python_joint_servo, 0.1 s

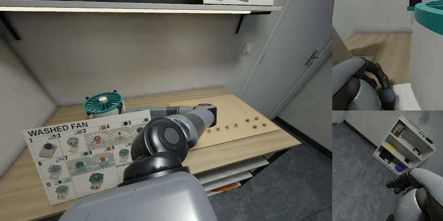R joints -66 102 85 143 85 -67 57, 436 -267 267, -1 0 -100, 100 1 -1, 96, tips 17 -13 122, 29 106 123, 6 107 125, -18 107 121. L joints 62 38 140 118 -86 -35 77, -155 555 33, -25 47 -84, 89 45 -2, 12, tips 18 -26 107, 26 -66 109, 6 -44 69, -13 -42 60. Torso joints 582. Base. Head 76 40. Camera 71 83 548, 19 75 -64, 97 -24 0
right.servo_j([-1.151, 1.774, 1.478, 2.502, 1.481, -1.175, 0.988])
right.gripper.move(0.096)
right.move_thumb(0.017, -0.013, 0.122)
right.move_index(0.029, 0.106, 0.123)
right.move_middle(0.006, 0.107, 0.125)
right.move_ring(-0.018, 0.107, 0.121)
left.servo_j([1.089, 0.671, 2.444, 2.067, -1.504, -0.608, 1.342])
left.gripper.move(0.012)
left.move_thumb(0.018, -0.026, 0.107)
left.move_index(0.026, -0.066, 0.109)
left.move_middle(0.006, -0.044, 0.069)
left.move_ring(-0.013, -0.042, 0.060)
torso.move(0.582)
base.move(0.000, 0.000, 0.000)
head.move(1.327, 0.691)

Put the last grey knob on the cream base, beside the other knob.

right.move_index(0.029, 0.106, 0.124)
left.servo_j([1.086, 0.670, 2.448, 2.063, -1.503, -0.606, 1.346])
left.gripper.move(0.010)
left.move_thumb(0.018, -0.028, 0.107)
left.move_index(0.026, -0.063, 0.108)
left.move_middle(0.006, -0.044, 0.068)
